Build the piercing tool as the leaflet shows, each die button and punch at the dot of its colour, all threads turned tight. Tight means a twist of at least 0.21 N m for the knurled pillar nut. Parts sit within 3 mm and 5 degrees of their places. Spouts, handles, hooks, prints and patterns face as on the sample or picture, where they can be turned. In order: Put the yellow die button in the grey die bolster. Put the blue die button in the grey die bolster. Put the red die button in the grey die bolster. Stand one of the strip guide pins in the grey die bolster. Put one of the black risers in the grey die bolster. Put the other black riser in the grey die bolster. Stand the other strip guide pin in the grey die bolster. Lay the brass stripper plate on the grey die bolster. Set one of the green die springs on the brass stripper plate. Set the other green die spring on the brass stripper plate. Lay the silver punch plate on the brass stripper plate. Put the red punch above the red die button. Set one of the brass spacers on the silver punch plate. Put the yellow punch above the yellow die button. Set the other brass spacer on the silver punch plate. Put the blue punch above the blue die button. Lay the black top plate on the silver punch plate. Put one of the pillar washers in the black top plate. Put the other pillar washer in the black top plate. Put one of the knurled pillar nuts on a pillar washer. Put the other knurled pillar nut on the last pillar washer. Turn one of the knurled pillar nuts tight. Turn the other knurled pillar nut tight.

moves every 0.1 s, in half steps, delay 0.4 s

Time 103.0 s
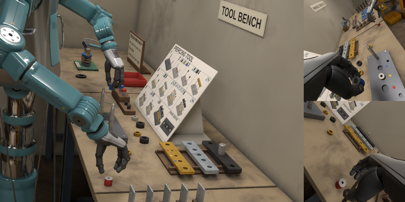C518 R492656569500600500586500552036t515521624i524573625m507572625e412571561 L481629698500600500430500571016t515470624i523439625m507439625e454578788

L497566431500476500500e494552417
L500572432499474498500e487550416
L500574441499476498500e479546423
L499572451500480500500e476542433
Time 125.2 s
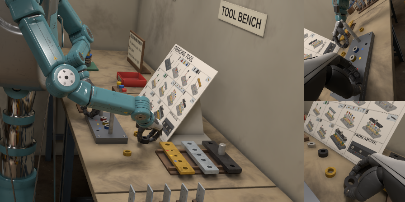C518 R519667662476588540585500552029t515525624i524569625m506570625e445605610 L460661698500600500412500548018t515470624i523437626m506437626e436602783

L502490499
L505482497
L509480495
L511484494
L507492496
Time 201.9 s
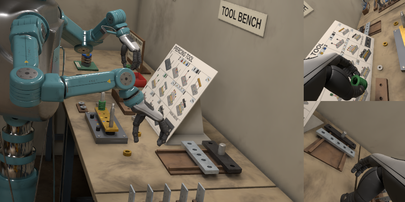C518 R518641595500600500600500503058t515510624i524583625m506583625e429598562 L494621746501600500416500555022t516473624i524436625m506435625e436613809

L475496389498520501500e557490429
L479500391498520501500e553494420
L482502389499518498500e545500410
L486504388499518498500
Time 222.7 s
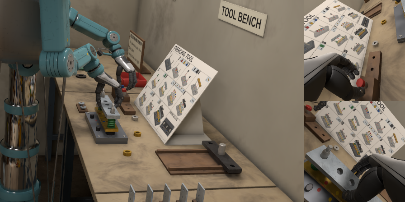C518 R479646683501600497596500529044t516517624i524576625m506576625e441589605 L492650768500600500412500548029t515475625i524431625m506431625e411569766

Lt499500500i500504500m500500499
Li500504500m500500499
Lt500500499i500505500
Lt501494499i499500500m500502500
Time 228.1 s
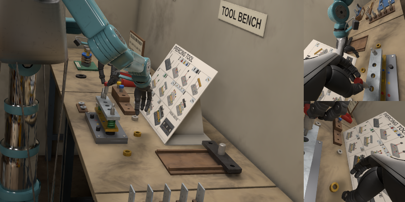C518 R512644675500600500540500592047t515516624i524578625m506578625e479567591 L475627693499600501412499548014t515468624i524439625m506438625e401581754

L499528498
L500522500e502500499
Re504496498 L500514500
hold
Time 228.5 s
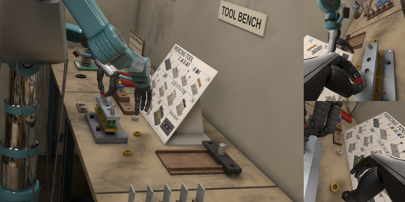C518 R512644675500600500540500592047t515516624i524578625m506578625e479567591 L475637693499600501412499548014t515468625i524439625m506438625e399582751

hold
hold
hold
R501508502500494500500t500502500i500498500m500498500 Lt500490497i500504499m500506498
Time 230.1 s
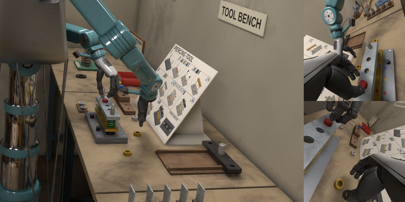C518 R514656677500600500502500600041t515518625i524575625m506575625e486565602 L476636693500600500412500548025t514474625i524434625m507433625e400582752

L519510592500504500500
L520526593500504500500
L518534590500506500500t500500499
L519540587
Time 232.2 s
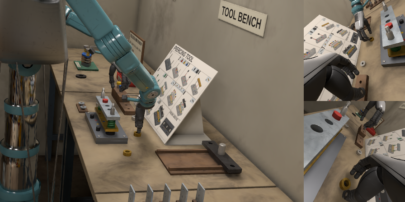C518 R512664678500600500498500600041t515518625i524575625m506575625e483570609 L485644742500600500417500555034t515478624i524429625m507429625e402568773

Rt500505500i500495500m500495500
Rt500505500i500495500m500495500
Rt499500500i500497500m500500499
Rt500506499m500498499
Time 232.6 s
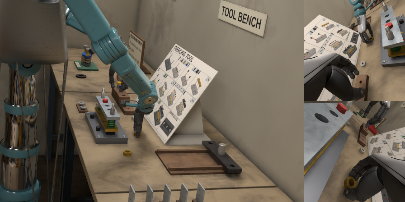C518 R511668678500600500498500600030t515524625i524569625m506569625e480573614 L485644742500600500417500555034t515478624i524429625m507429625e402568773

Rt501511497i499497499m500496498
Rt502515496i499495498m500494498
hold
Ri499492498m500492498
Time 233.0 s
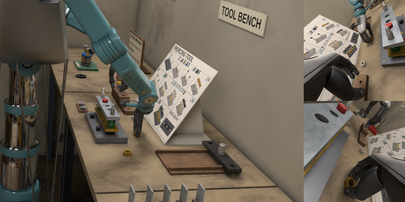C518 R511668678500600500498500600025t515525625i524565626m506566625e480573614 L485644742500600500417500555034t515478624i524429625m507429625e402568773

R498496501 L500500504
R494478506e518484479 L499500523500494500500
R486454512 L498498548500486500500
R471430522 L498498573500476500500
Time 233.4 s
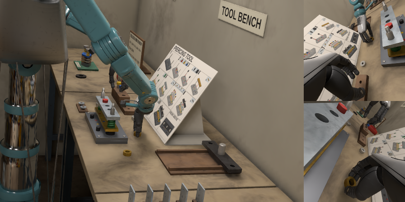C518 R511668678500600500498500600022t515528624i524565625m507566625e480573614 L485644742500600500417500555034t515478624i524429625m507429625e402568773

R455416531 L498496594500468500500
R446410535 L496496604500464500500
R442410540501500502500 L498496607500462500500
R439414543 L498496607500462500500e489484517
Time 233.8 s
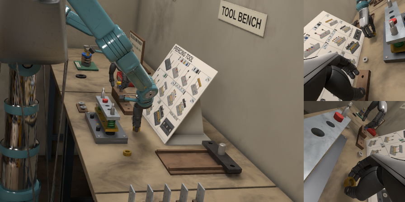C518 R509661680501600500498500600022t515528624i524565625m507565625e483570609 L485643749500600500413500549034t515478624i524429625m507429625e401568774

R437418547 L499496605500462500500e492484515
R431426550 L500498602502464499500e497488511
R426436553 L498500594502468499500
R423456555 L498498573500480500500
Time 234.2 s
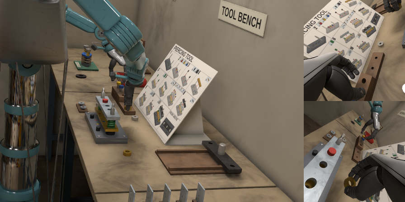C518 R498643688501600500497500600022t515528624i524565625m507565625e490561602 L484643771500600500403500525034t515478624i524429625m507429625e396565778

R424480554 L498498548500490500500
R445504541 L500500525
R469520523
R488518507
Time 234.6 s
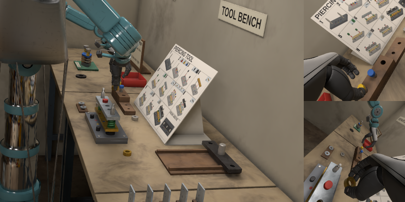C518 R482628698501600500497500600022t515528624i524565625m507565625e489562603 L483642792500600500400500500034t515478624i524429625m507429625e396563781

R496506502
hold
R500500500
R500502500 L499502498
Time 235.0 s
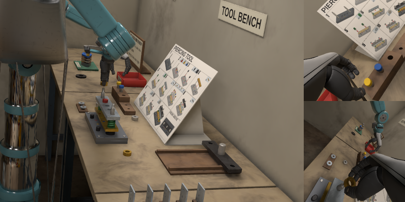C518 R472629705500600500497500600022t515528624i524565625m507565625e485568611 L483642797500600499400500497034t515478624i524429625m507429625e397562781

R500512500 L502512495
R501522502 L506526490
R501530502 L507536487
R501536502 L505538488t500498500i500502500m500503500
R501536502 L503534494t500496500i500504500m500505500
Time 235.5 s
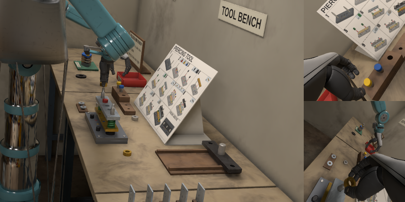C518 R472630705500600500497500600022t515528624i524565625m507565625e485569611 L483642796500600500400500498034t515478624i524429625m507429625e397562781

R500534500 L501526497m500505500
R500530500 L500514500t500497500i500504500m500505500
R500524500 Lt500497500i500504500m500505500
R500514500 Li500504500m500505500
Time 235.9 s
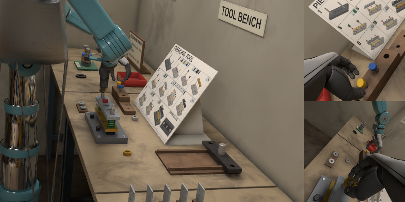C518 R472637706500600500497500600022t515528624i524565625m507565625e483570612 L484650794500600500400500498032t515477624i524430625m507430625e401565777

Lt499497500i500504500m500505500
Lt499497500i500504500m500506499
Lt500497500i500504500m500500499
Lt500501500i500504500
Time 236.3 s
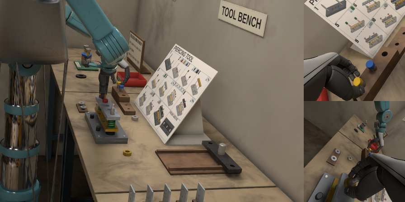C518 R472642706500600500497500600022t515528624i524564625m507565625e481572613 L484652794500600500400500498022t516473624i524435625m507437625e403567774

Li500505500m500499500
Lt500495499i499501499m500503499
Rt503514496 Lt501490498i499502499m500505499
Rt502511497i499495498m499495498 Lt501492499i499500499m500504499
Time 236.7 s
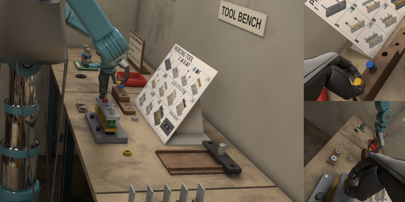C518 R472642706500600500497500600022t515527624i524564625m507565625e481572613 L484652794500600500400500498017t515472624i524440625m507439625e403567774

Rt500504499i500498499m500498499 Li500502499
R500500500t499500500i500501500m500501500 Lt501492498i499504498m499505498
Rt499499500i500501500m501502500
Rt499498500i500502500m500502500 Lt500491498m499506498
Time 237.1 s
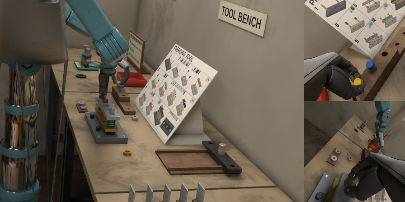C518 R472642706500600500497500600022t516527624i524564625m507565625e481572613 L484652794500600500400500498016t515471624i524440625m507440625e403567774

Rt500498500i500502500m500502500 Li500504499
Rt500495500i500506500m500506500 Lt500490497
Rt500496500
Ri499504500 Li499504499
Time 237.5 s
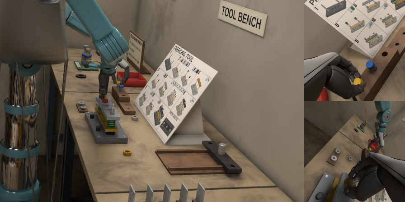C518 R472642706500600500497500600026t515526625i525566625m507566625e481572613 L484652794500600500400500498015t516470624i523440625m506440625e403567774

Lm500506497
Li499505499
Lt500490497m500507497
R500496500 L500496500t500489497
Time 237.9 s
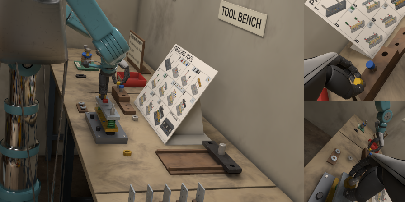C518 R472642706500600500497500600035t515521624i525571625m507572625e481572613 L484652794500600500400500498014t515470624i524441625m506440625e403567774

R500482500 L500482500
R500466500 L500462500
R500450500 L500442500
R504442495500502500500t500498500i500502500m500502500 L500428496t500488497i499505498
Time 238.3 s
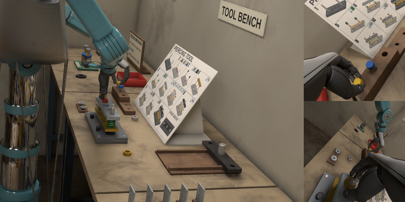C518 R472642706500600500497500600036t515521624i524572625m507573625e481572613 L484652794500600500400500498014t515470624i524441625m506440625e403567774

R531456477500510500500t500497500i500503500m500503500 L499424473500504500500
R558478456500520500500 L496426446500508500500
R573494437500528500500 L495436421500512500500
R573506425500534500500e497482431 L495444405500514500500
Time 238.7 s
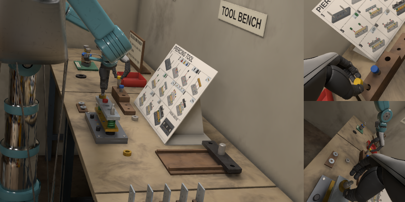C518 R472634706501600500498500600037t515521624i524572625m507573625e482571612 L484643794500600500400500498014t515470624i524441625m506440625e399564779

R567516417500538500500 L495452396498516501500e491494505
R562524413500538500500 L494458395498516501500e498498501
R552532409500538500500 L494462395499516498500
R546536408500538500500 L493466393498516501500
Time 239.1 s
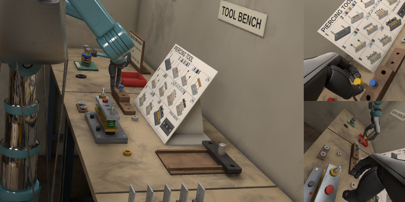C518 R485630696501600500514500599042t515518624i524575625m507575625e485567603 L483628781500600501400500504014t515470624i524441625m506440625e391560784

R539540407500538500500 L493468393498516501500
R534544405500538500500 L495470392500516500500
R524546404500538500500 L494472390500516500500
R518546402500538500500 L494474390500516500500
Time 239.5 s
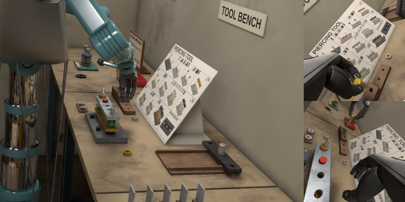C518 R497635677500600500541499591042t515518624i524575625m507576625e481565588 L482620759500600501401500516014t515470624i524441625m506440625e390560784

R511548401497538499500 L495476392498516501500
R505548402497538499500 L494478390498516501500
R496544407500534500500 L494482390500516500500
R491540414500528500500e456498473 L491484389500516500500
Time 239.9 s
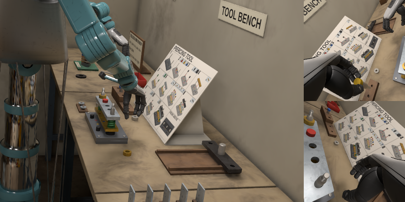C518 R504645657500600501565500576042t515518624i524575625m507576625e472564576 L481613735500600501404500527014t515470624i524441625m506440625e395564780

R488532434499518498500e469496480 L494488390500516500500
R490522456e482496487 L494494390500514500500
R495510478e491498491 L494506395498512501500
Re498498496 L493516406498508501500
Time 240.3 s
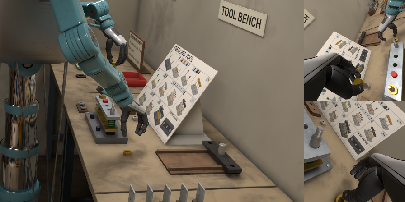C518 R505654636500600500582500557042t515518624i524575625m507576625e461565568 L480609712500600500408500538014t515470624i524441625m506440625e404569771

L495526439
L498532471499502498500
L500524491
hold
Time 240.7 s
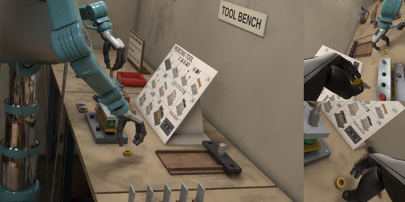C518 R504658628500600500585500552042t515518624i524575625m507576625e457564565 L479609689500600500412500547014t515470624i524441625m506440625e413573758

Lm500508497
hold
R498502501 L498502501501500502500
R499514507 L499516503503500505500
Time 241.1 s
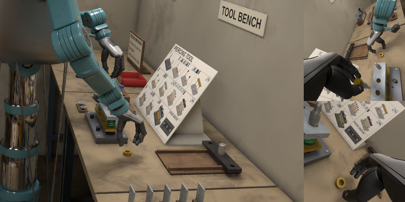C518 R504658628500600500585500552042t515518624i524575625m507576625e457564565 L479614683500600500412500548014t515470624i524441625m506440625e414576752

R499526512 L500534500506500506500
R500534513 L500550500505500504500e501502493
R499536512t500504500i500498500m499497500 L500558500
R500532509t500506500i500495500m499495500 L501554502
R500524504t500506500m500495500 L497548499
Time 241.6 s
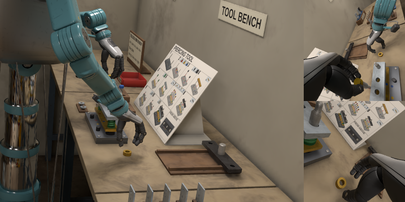C518 R503659629500600500585500552042t515518624i524575625m507576625e457565566 L479616683498600501412498548014t515470624i524441625m506440625e414576751

R500514500t500505500i500495500m500495500 L499548498
Rt500504500i500495500m500495500 L500552500
Rt500504500i500495500m500495500 L501546502
Rt500504500i500495500m500495500 L500536500
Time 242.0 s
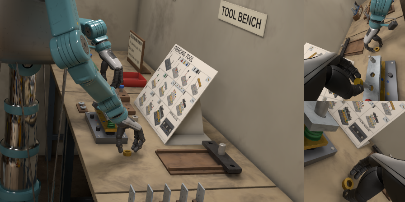C518 R503666631500600500585500552037t515521624i524573625m506573625e455570571 L479627683496600503412495548014t515470624i524441625m506440626e413577750

Rt500501500i500499500m500499500 L500528500
Rt500506498i500498499m500498499 L500524500
Rt501511497i499496499m500496498 L500514500
Rt501514496i499494498m500494497
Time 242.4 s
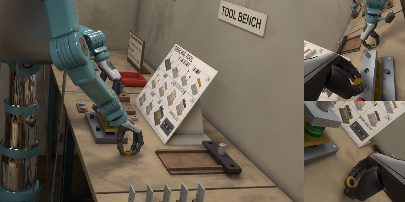C518 R503668631500600500585500552026t515526625i524567625m506567625e455571572 L479638683496600503412496548014t515470624i524441625m506440626e411579747

hold
R498500501501500502500i499493498m500493498
hold
hold
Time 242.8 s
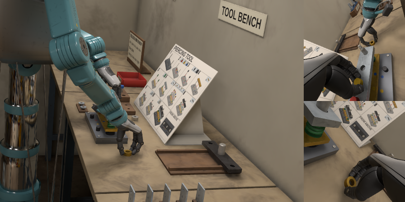C518 R503668631500600500585500552024t515527624i524566625m506566625e455571572 L479643683496600503412496548014t515470624i524441625m506440625e410580746

R498480505 Lt501491498i499503499m500506497
R494458510 L500498500t500497499i500501500m500502499
R488436520 Lt500501500i500499500m500499500
R484422529 L500496500t500501500i500499500m500499500
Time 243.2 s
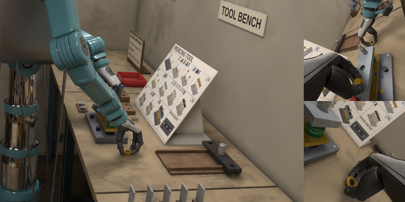C518 R503668631500600500585500552023t515528624i524566625m507566625e455571572 L479643683497600503412496548014t515470624i524441625m506440625e410580746

R478416536 L500490500t500501500i500498500m500498500
R476414540 L500482500t500502500i500497500m500498500
R473414544 L500474500t500505500i500493500m500493500
R471418547 L500470504t500501500i500496500m500496500
